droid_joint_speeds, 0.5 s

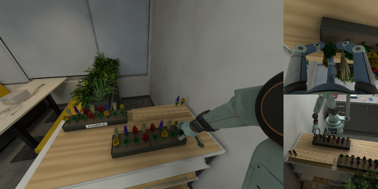R joints 27 5 132 49 22 -139, 393 -141 107, 41 5 -91, 31 93 19, 37, tips 0 -27 144, 21 14 145, -23 14 145. Torso joints 270. Base. Camera 61 193 660, 83 -16 -54, -19 -98 0

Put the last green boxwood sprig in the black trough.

[0.02, -0.16, -0.08, -0.37, 0.19, 0.39, 0.74, 0.000, 0.000, 0.000, 0.000, 0.000, 0.000, 0.000, 0.000, 0.000, 0.000, 0.000, 0.000, 0.000]
